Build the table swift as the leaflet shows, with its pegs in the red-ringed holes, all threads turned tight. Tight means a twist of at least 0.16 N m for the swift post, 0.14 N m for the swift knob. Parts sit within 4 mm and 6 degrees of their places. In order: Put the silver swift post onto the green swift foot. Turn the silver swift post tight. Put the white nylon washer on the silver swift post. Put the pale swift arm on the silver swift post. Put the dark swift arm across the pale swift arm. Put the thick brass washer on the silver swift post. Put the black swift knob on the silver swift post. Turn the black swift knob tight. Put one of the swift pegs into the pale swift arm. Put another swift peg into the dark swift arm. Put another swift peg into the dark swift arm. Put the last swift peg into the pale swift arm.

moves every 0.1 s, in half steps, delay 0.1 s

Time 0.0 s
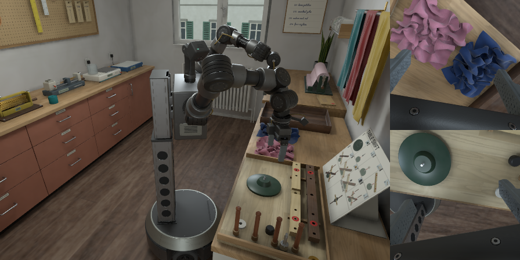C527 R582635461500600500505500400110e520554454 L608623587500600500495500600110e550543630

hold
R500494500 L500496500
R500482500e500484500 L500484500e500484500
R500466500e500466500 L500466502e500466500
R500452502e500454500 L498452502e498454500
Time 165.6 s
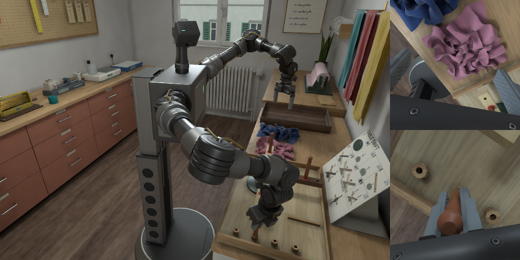C527 R556682410488596527592500540015e511588378 L630634587500600500541500409110e585550627

R502452506
R505428514
R510410533e502452506
R519402555
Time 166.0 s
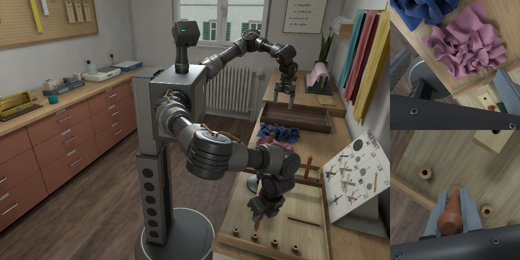C527 R556671412489596527592500540015e509584377 L630634587500600500541500409110e585550627

R525408576
R531420590e544440531
R534446602e558450538
R536474606e568468542
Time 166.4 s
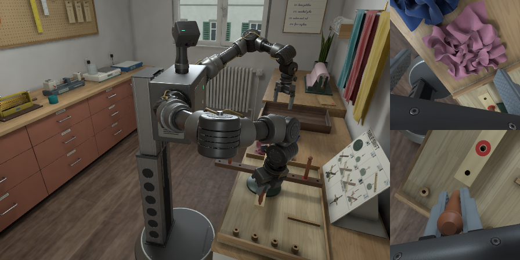C527 R562653427488596526592500540015e515573382 L630634587500600500541500409110e585550627

R532504594e566494538
R526524570
R516530541
R505524516
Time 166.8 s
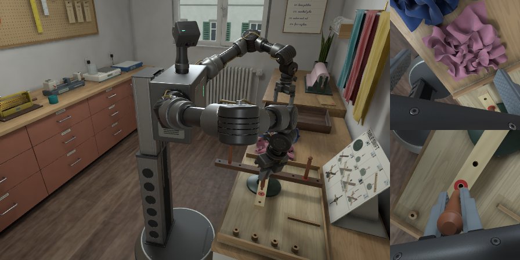C527 R568654445488596526592501540015e528570389 L630635587500600500541500409110e585550627

R500514502
hold
hold
hold
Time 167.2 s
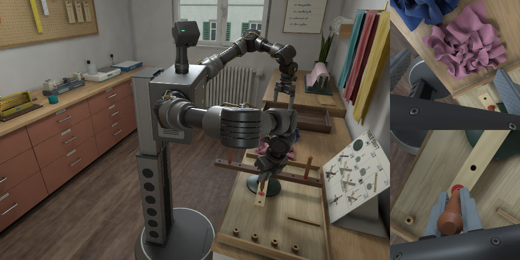C527 R568657445488596527592500540015e530572390 L630634587500600500541500409110e585550627

R500504500
R500510500
R500518500
R500524500
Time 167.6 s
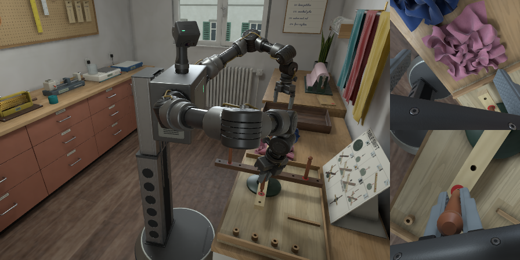C527 R568658446488596527592500540015e530572390 L630634587500600500541500409110e585550627

R500526498
R500524500
R500518500
R500512500
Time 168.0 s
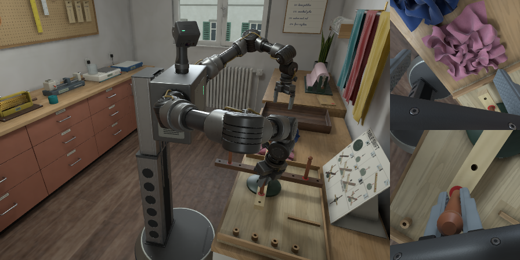C527 R568663445488596527592500540015e531575390 L630634587500600500541500409110e585550627

hold
hold
hold
R500500500500500500519
hold
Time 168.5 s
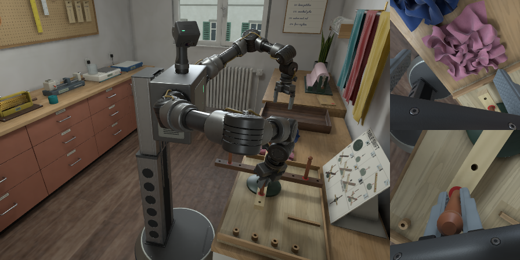C527 R568664445488596527592500540015e531576390 L630634587500600500541500409110e585550627

hold
hold
hold
hold
R498492500500500500516
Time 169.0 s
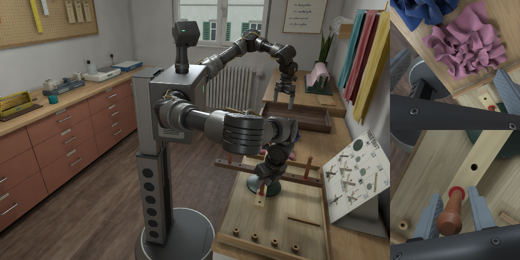C527 R568664445488596527592500540034e531576390 L630634587500600500541500409110e585550627

R500480500
R500454500
R500424500
R498402496498500498500
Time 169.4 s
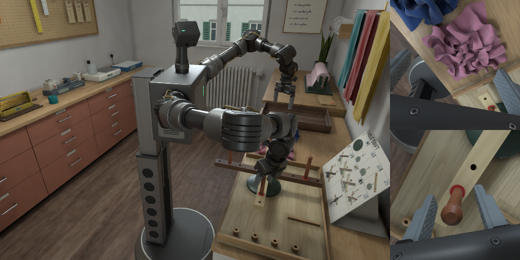C527 R568658445488596527592500540050e530574390 L630634587500600500541500409110e585550627

R499392488496500498500
R496402468488500495500e465422508
R492428435478500493500e457414511
R489462413471500488500e455430507
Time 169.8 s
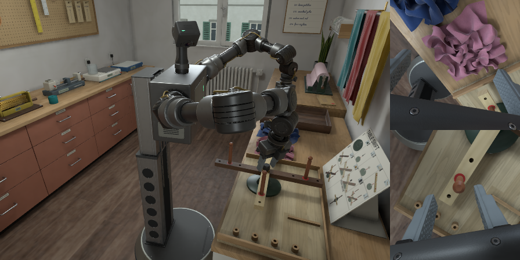C527 R568638441491597521592499540050e524562390 L630634587500600500541500409110e585550627

R490496405467500486500e462466496
R493518421473500488500e477494491
R495528450482500493500
R499522478
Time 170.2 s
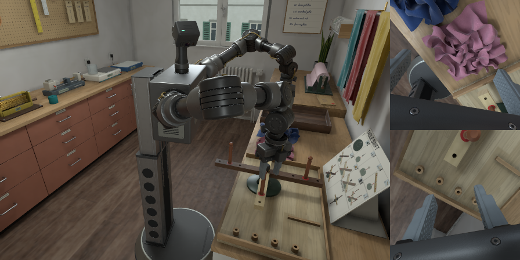C527 R566637424499600502592500540050e517553390 L630634587500600500541500409110e585550627

R498512494496500500500
hold
hold
hold
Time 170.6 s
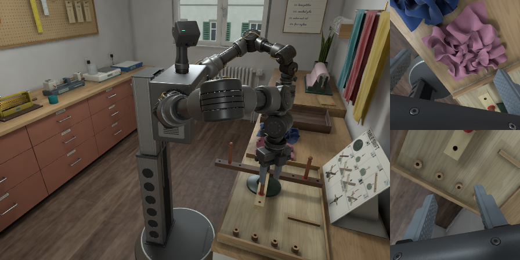C527 R566640422500600500592500540050e516554389 L630634587500600500541500409110e585550627

hold
hold
hold
hold
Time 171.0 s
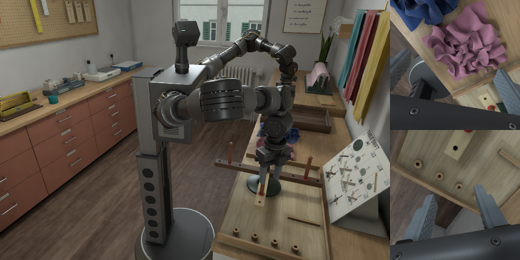C527 R565640422500600500592500540050e517554389 L630634587500600500541500409110e585550627

hold
hold
hold
hold
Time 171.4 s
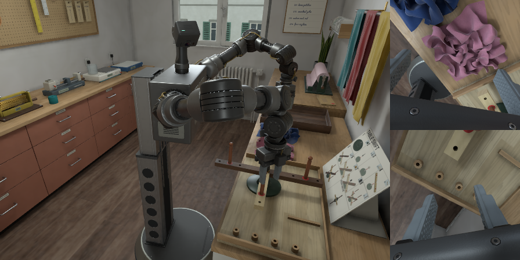C527 R565640422500600500592500540050e517554389 L630634587500600500541500409110e585550627

hold
hold
hold
hold
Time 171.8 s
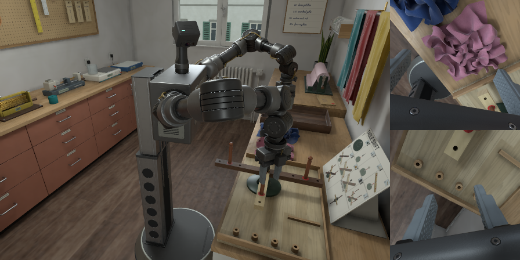C527 R565640422500600500592500540050e517554389 L630634587500600500541500409110e585550627

done
